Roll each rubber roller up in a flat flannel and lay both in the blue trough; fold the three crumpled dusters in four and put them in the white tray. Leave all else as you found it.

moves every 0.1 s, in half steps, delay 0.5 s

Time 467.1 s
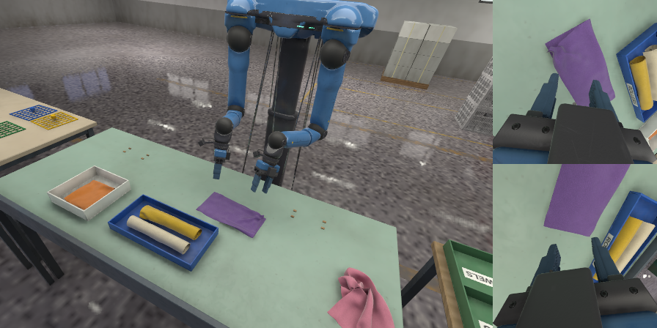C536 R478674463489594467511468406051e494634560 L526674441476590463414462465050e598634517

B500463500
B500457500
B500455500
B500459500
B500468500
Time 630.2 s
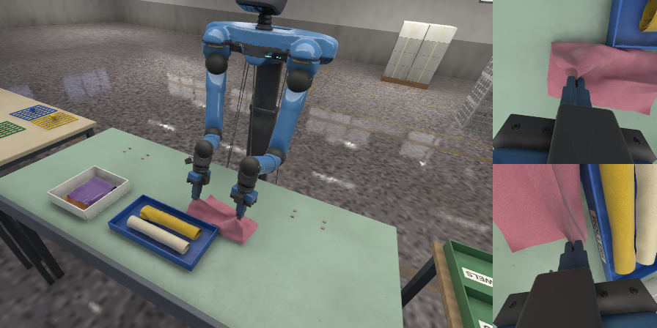C536 R458689440485596477448473419003e467658529 L508685414491599487416500554003e546657488

L505508509504500499500
hold
hold
hold
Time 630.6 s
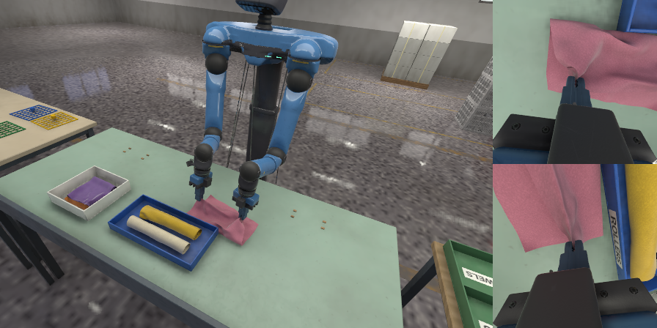C536 R461693444491598485446483417003e467658530 L511691419496600495416500554003e547658490

hold
hold
hold
R504506507502500499500 L504508505502502499500
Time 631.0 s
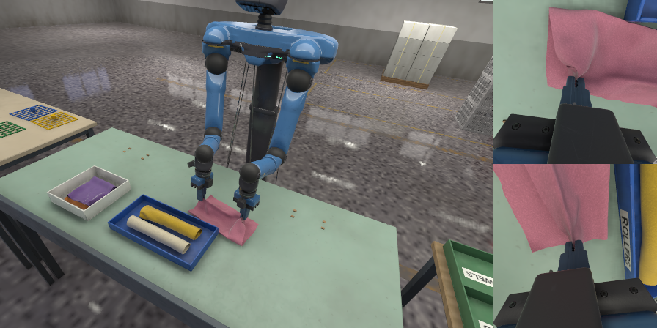C536 R463695446492599488446486417003e467658530 L512693421498600497416500554003e548659490

R509514514503502497500 L508518512
R512518517505504496500 L511522515503502497500
R513518519505504496500 L513522515503504497500
R513518519505502496500 L511524515
R513518519505502496500 L511524515502502499500
R513516519505502496500 L511520515
R510514518505500496500 L512518517
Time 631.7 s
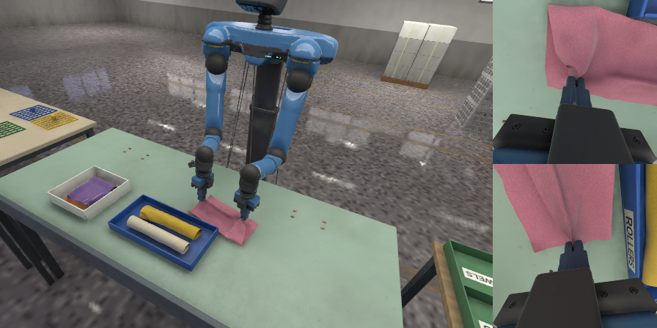C536 R463697448493599490445488417003e467659531 L513695422498600499416499555003e549659492

R509512514 L509516516
R508510512504500499500 L506512511
R504510507504500499500 L502512506
R500512500503500497500 L501512502
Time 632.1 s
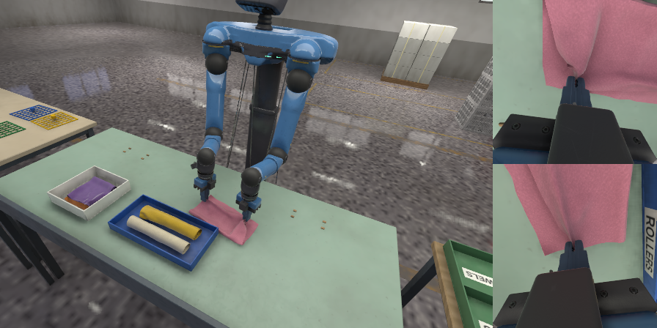C536 R466701452496600494443493418003e467660533 L516701425500600500418500557003e550661495

R497510497 L500508500
R497506499 L500506500
R500504500
hold
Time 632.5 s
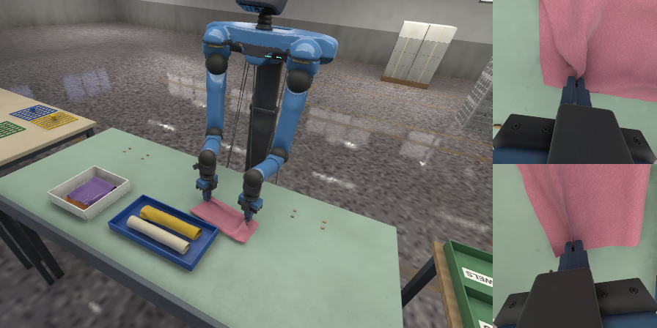C536 R468704455498600497443496418003e468660535 L518704429500600501418500557003e552662498

hold
R501502502502500499505 L501504497500500500505
R501502504502500499508 L503504497500500500509
R504502505 L505504496
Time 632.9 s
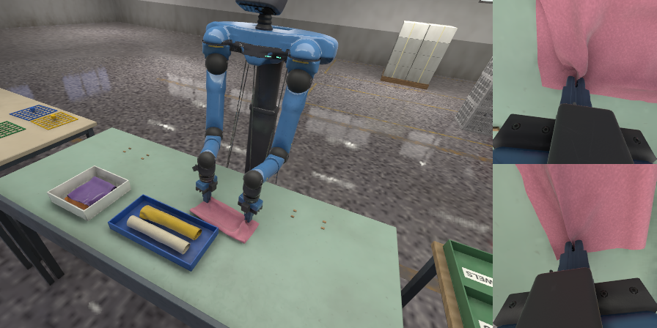C536 R468706455499600498443498418003e467660535 L518706429500600501418500557003e553662499

R504502505501500502508 L505504496499500498508
R504502505 L505504496
R504502505500500500505 L505504496500500500506
R504502505 L505504496
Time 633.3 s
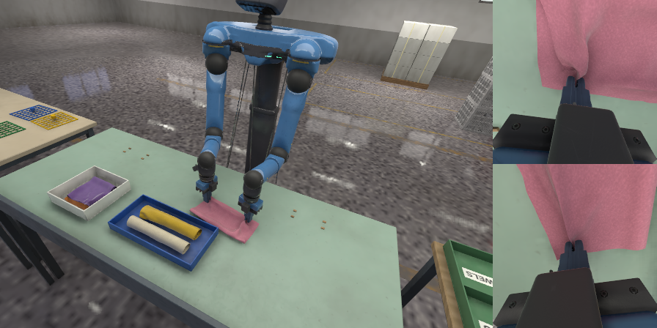C536 R468706455499600498443498418004e467660535 L518706429500600500418500557003e553662499

R504502505500500500506 L505504496502500499506
R504502505 L505502496
R503500503502500499505 L506502498500500500506
R504500505 L505504496
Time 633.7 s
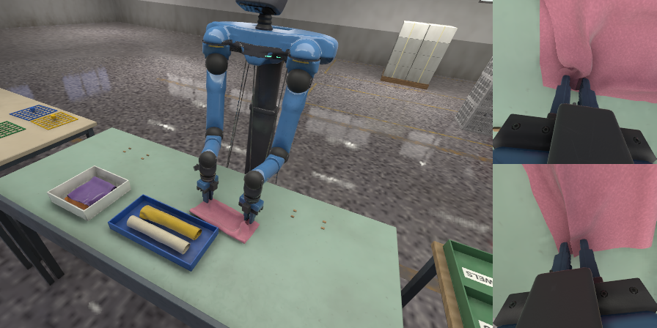C536 R469706456499600499443498418023e468661535 L519706428500600500418500557022e553662499

R504502505500500500500 L505502496
R503502503
hold
hold
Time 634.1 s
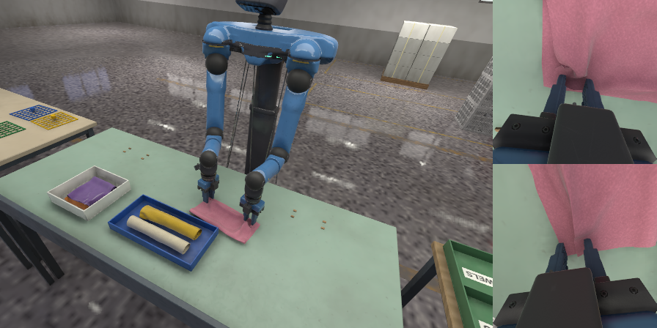C536 R470706457499600498443498418034e468661537 L520706427500600501418500557034e553662498

hold
hold
R500494500 L502496499
R500486500 L502488499
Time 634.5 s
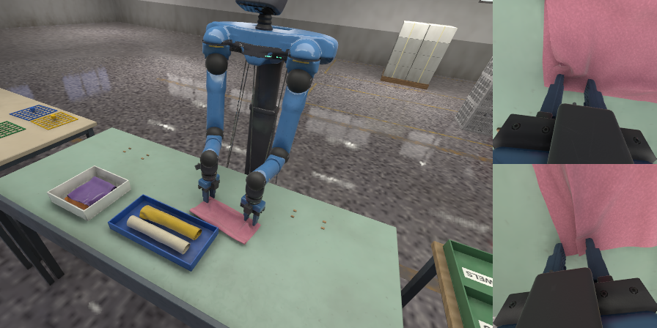C536 R470706458499600498443498418034e468661537 L520706427500600500418500557034e553662498

R500480500 L500482500
R501476497500498500510 L498476501500500500509
R501468489498492501500 L496468506496500501500
R500462481497484503521 L491460511491500505520
R500460475496478506500 L490462516490500508500
R500464475496476506500 L490464516490500508500
R499478484497486503500 L495480510493500504500
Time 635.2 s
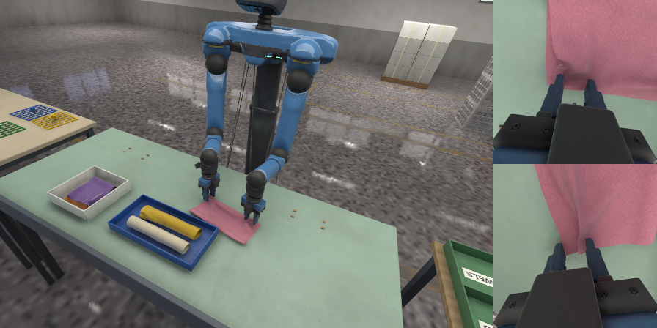C536 R470703458499600499443498418034e468661537 L521704427500600500418500557034e553662498

R498492494498496501500 L499494503
R500500500
hold
hold
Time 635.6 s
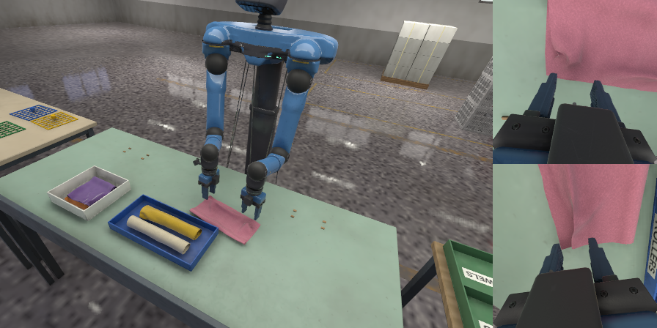C536 R470696454497600496452495412049e469660533 L519696429497600495418500557054e554663500

hold
R501498491502490499500 L494498502498500501500
R505496482504480499503 L490496503496500501504
R505494475504474499500 L489494504496500501500
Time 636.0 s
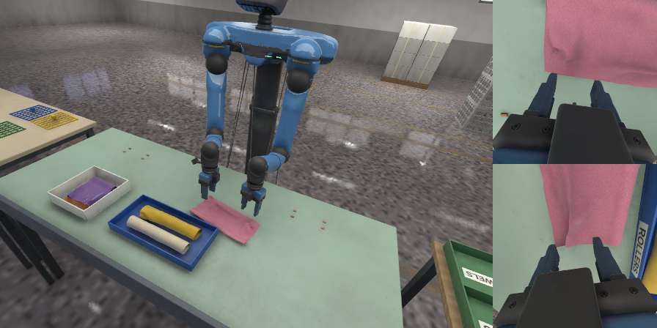C536 R470693452496600494458493409055e469659531 L518693430495600492418500557054e554664502

R506494473504472499505 L489494504496500501505
R507492470506470498500 L487494504494500502500
R507492470506468498500 L485494505494498502504
R507492468503466497500 L485494505494498502500
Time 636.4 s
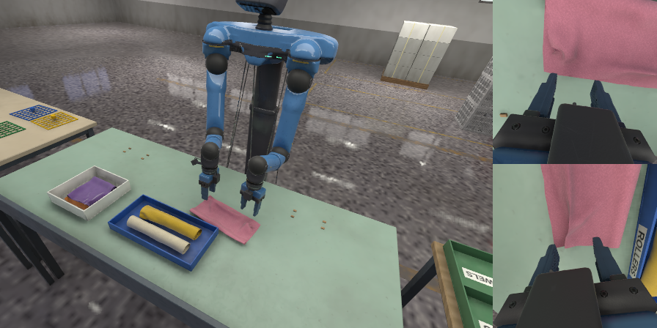C536 R471693451497600495463494407055e469658531 L517693430494599491418501557054e554664502

R507492468503464497504 L485492505494500502500
R509492470505464496500 L483492506494500502500
R509494470505466496500 L483494506494498502504
R510494472503466497500 L485494505495498504500
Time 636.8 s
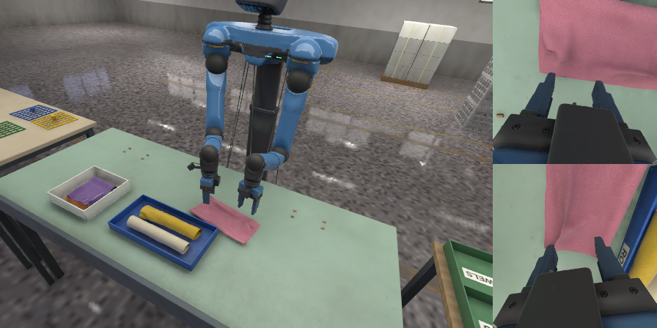C536 R472692445498600498481498402060e469655523 L515692431493599488418502557059e554664503

R510494474503468497504 L485494507495500504500
R513494475503468497500 L484496507494500502500
R513494477503468497500 L481496506496500501504
R515496476503466495500 L478496505497500503500
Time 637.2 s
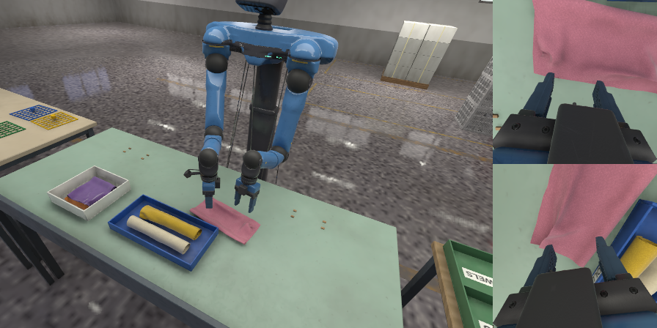C536 R474690438501600502512502401064e469649515 L511690432492598483417503556066e554664505

R517496475503466495504 L478496505495498504500
R517496475503466495500 L479496507494498502500
R518494477503466495500 L478496505494500502503
R517494480503466495500 L478496505495500504500
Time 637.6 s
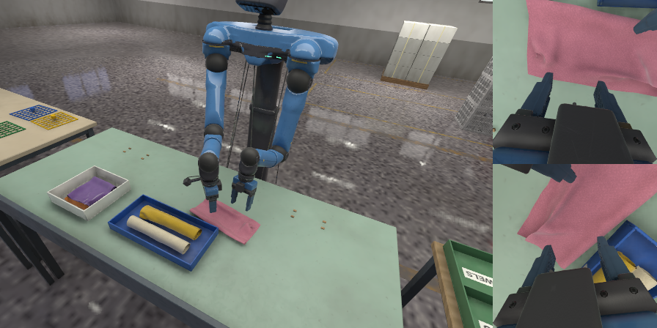C536 R476689432502600506537505407068e470643508 L507689434490597479417504555070e554665507

R517496480503468495503 L478496505497500503500
R515498481502472493500 L480496504496500501500
R513496483502474493500 L482496504496500501503
R510496484501478496500 L485498505
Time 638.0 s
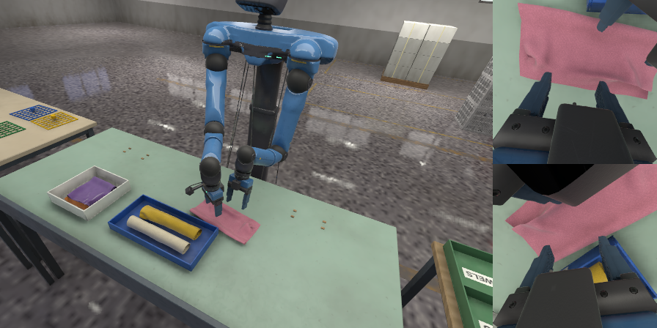C536 R480688426504599510560505420072e472637501 L502688435489596475416504554073e553665508

R508496487499482498500 L489498504499500503500
R506498494499490498500 L494498502
hold
hold
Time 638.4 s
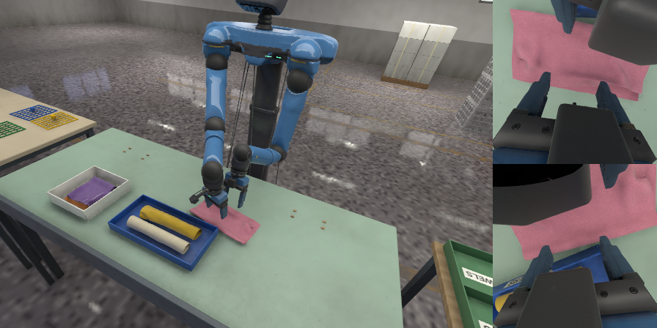C536 R484688422506599513577504437075e473628495 L498688436488595472416505554076e552665508

hold
L500502500
R500510500e499508498 L500510500e501510502
R500526500e499524498 L501526502e500528500
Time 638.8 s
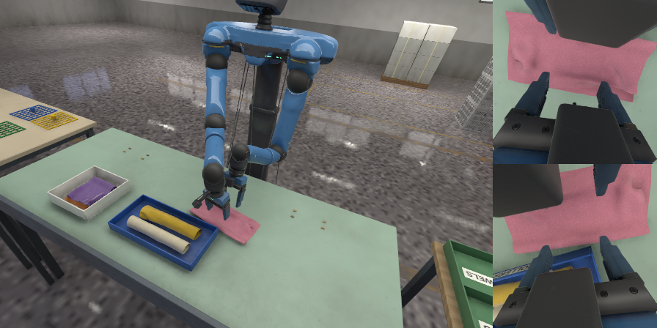C536 R485687420507599514584502446075e474623491 L496687436486595471416504554076e552665508

R500540500e499538498 L500540500e501540502
R500544500e500540500 L500544500e501542502
R500542500e500538500 L500540500e501540502
R500532500e500538500 L500532500e497538499
R500514500e500524500 L500516500e497524499
hold
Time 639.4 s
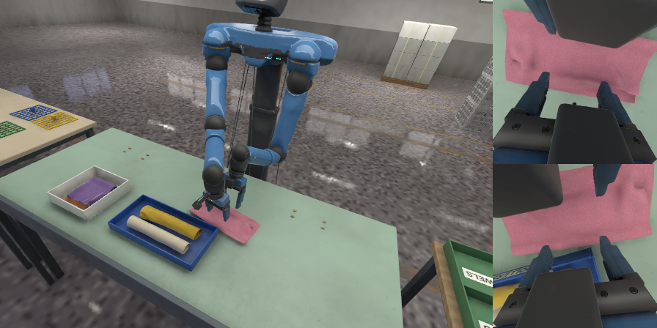C536 R485690420507599514584502446075e474625491 L496690436486595471416504554076e552667508

hold
hold
hold
R499512498 L497510497497500499500
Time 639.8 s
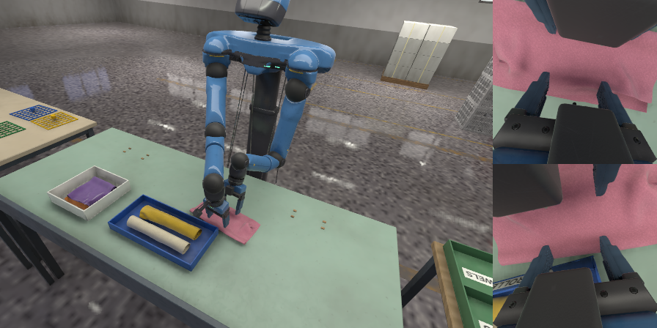C536 R485699420507599514584502446075e474634491 L496699436486595471416504554076e552676508

R497524497 L494520496
R497522499 L497522497
R500518500 L500516500
R500514500 L501510502
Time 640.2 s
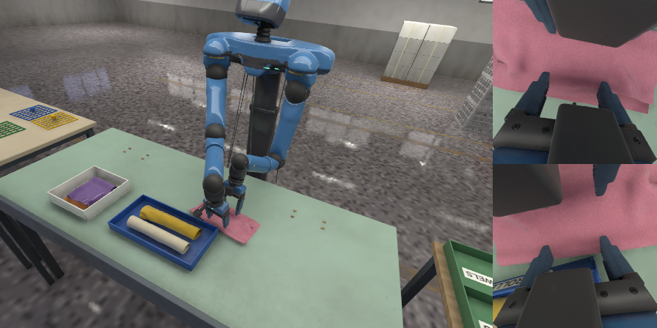C536 R485699420507599514584502446075e474635491 L496700436486595471416504554076e552677508

R500510500 L501510502
R500508500 L503510501
R500508500 L503512503
hold
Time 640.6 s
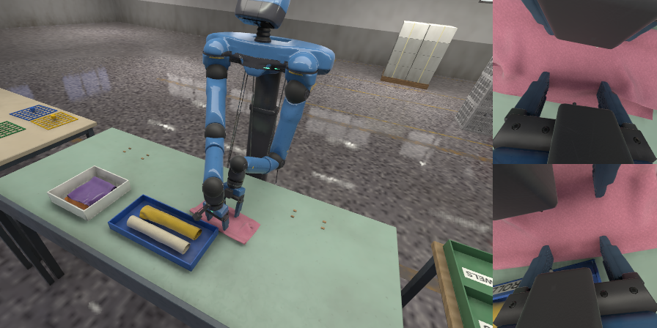C536 R485703419507599514584502446075e474633490 L495703435487595470416505554076e552677509

R501508502
hold
R499508503
R499508503503500501490 L503512501501500497489
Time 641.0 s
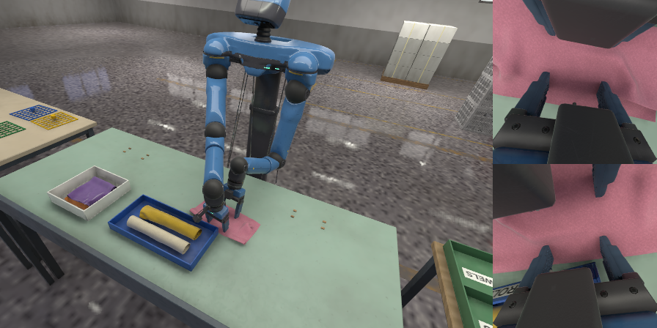C536 R485705419507599514584502446075e474632489 L495704435486594470416505554076e553677509

R499508504
R500508506503500501490 L503512503501500496478
R502508506 L504510505
R500508506503500503490 L504510505499500496471
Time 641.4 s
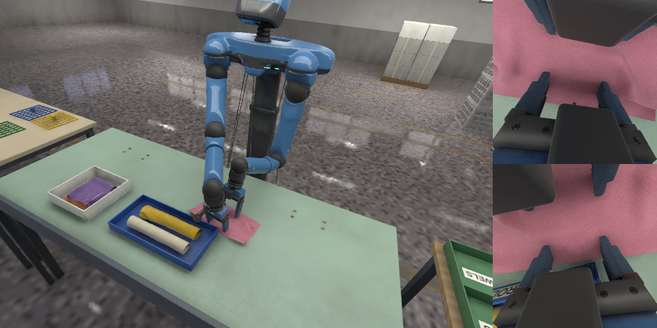C536 R485706419507599513584501446075e474632489 L495704436485594470416504554076e553677510

R501508508503500503490 L505510503
R501508510503500501490 L505510503501500496490
L505510503501502497490
R500506506504500501490 L505508503499500498490
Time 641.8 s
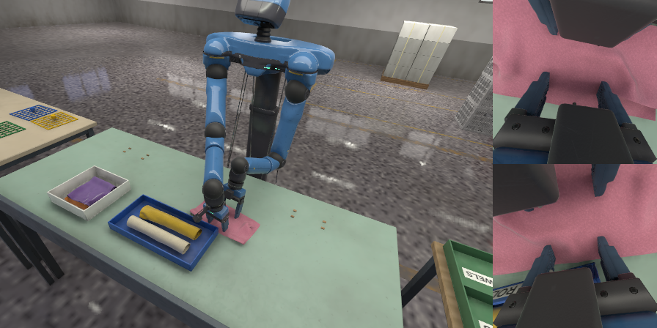C536 R485706419507599513584501446068e474633490 L495704436485594470415503553076e553677510

R502506508504500501490 L506508504501500497490
R502506508503500501490 L505508503501500497490
R502506508 L503508503501500497490
R502506508 L503508503499500498492
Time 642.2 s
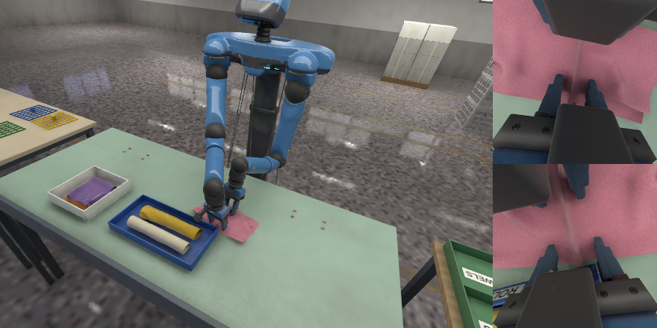C536 R485706420507599513584501446055e474635491 L495705437486594470415504553034e553677510

R501506508503500501490 L504508505499500498493
R500506506503500501490 L502508506501500497495
R502506506503500501490
R501506504503500501490
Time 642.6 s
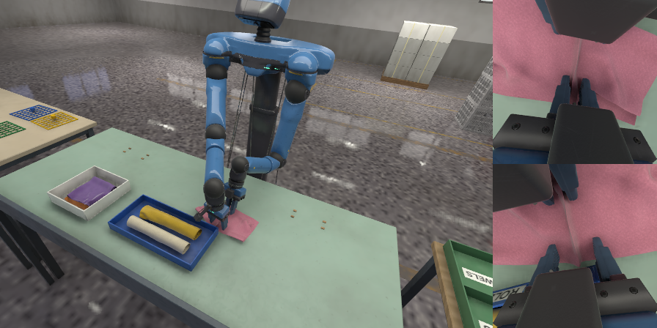C536 R486706420507599513584501445055e474636491 L496705437485594470416504554018e554678511

R499506504503500501490
R499506504502500499490
R499506503502500499490
R499506503503500501490
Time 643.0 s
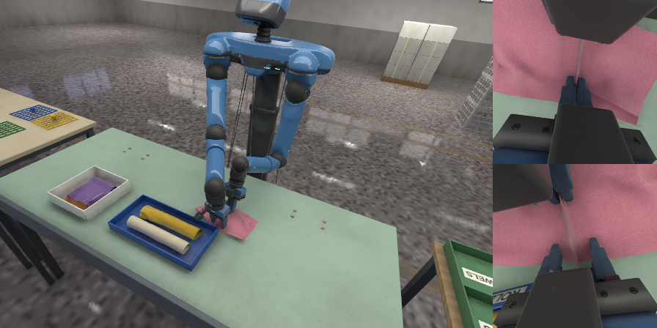C536 R486706421507599513584502445043e474637492 L497705438487594470416505553005e554678512

R499506503501500502490
hold
R501506502502500499491
R501506502502500499492
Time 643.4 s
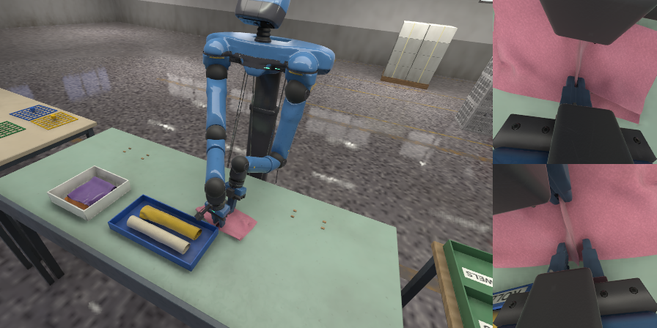C536 R486706422507599514584502445025e474637492 L497705438487594470416505553003e554678512

R501506502502500499495
hold
R500506500
hold
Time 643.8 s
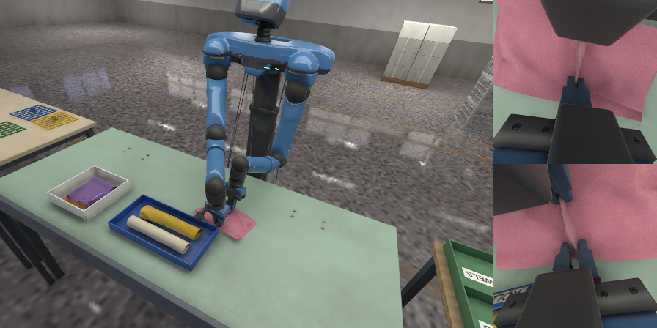C536 R486706422506599513584502445016e474637493 L497705438487594470416505553003e554678512

R500504500 L500504500
R500500500500500500490 L500500500
R500494500 L500494500
R500486500 L500488500
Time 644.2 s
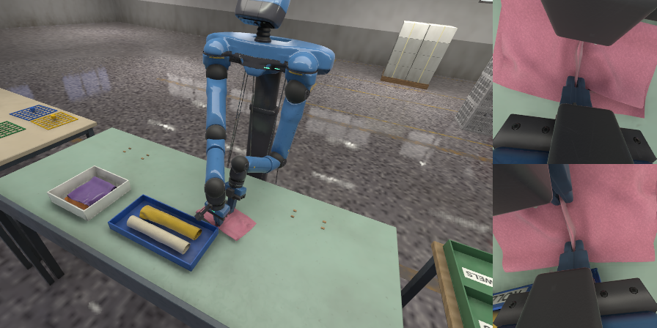C536 R486706422507599514584502446004e474637492 L496705438487594470416505553003e554678512

R501480502498500501500 L501482502498500501500
R501474504 L501476504
R501472504497500503500 L501474504497500503500
R501474504495500504500 L501476504495500504500
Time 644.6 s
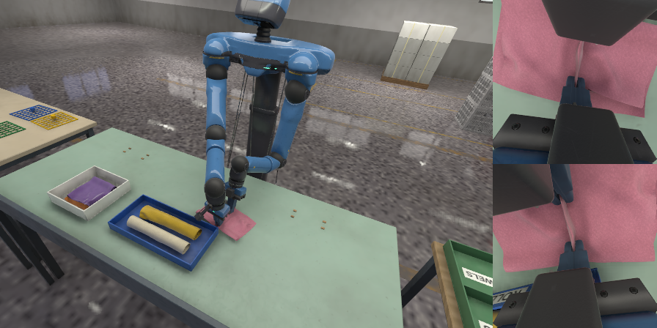C536 R486705422507599515584502446004e474637492 L497705438487594470416505553003e554678512

R503482503 L501484504
L501492502
R500498500
hold
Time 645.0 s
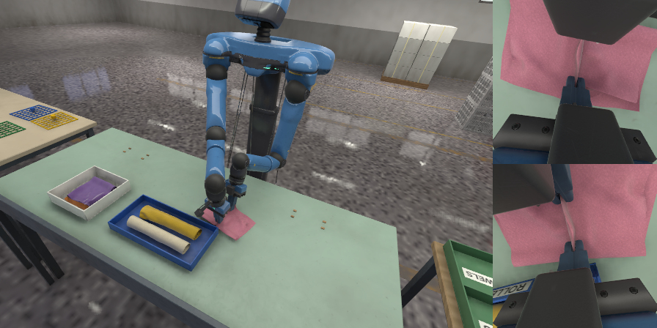C536 R486700422506599513584502446004e474639494 L497700439486594469416505553003e554678511

hold
hold
R500498500 L500498500
R500488500e500492500 L500488500e500490500
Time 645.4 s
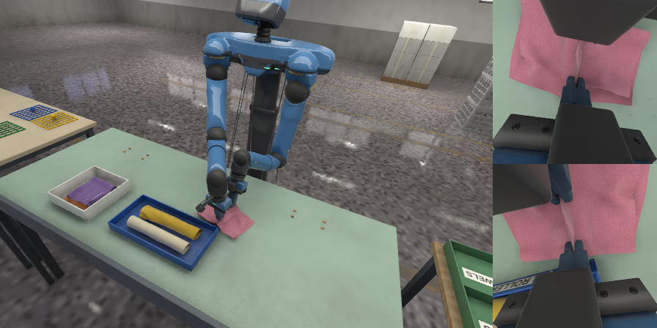C536 R487697423505599511584502446004e475642495 L497697439485593467416505553003e554678512

R500472500e501476502 L500472500e500474500
R501460502e500464500 L500460500e500462500
R501454502e500460500 L501454502e499458498
R501456502e500460500 L501456502e500460500
R500466500e500460500 L500466500e503460501
